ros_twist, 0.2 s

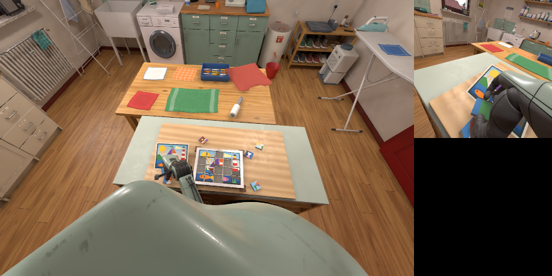R 160 477 57, -31 15 -94, 46 89 -1, 24, tips 23 26 130, 23 85 131, 8 54 76, -14 51 67. Base. Head 46 55. Camera 80 52 912, 39 41 -82, 72 -69 0

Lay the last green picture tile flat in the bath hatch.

twist: {linear: {x: 0.103, y: -0.061, z: 0.000}, angular: {x: -0.02, y: -0.02, z: 0.69}}
gripper: {position: 0.009}
thumb: {thumb_x: 0.000, thumb_y: 0.000, thumb_z: 0.000}
index: {index_x: 0.000, index_y: 0.000, index_z: 0.000}
middle: {middle_x: 0.000, middle_y: 0.000, middle_z: 0.000}
ring: {ring_x: 0.000, ring_y: 0.000, ring_z: 0.000}
cmd_vel: {linear: {x: 0.000, y: 0.000}, angular: {z: 0.00}}
head: {pan: 0.00, tilt: 0.00}
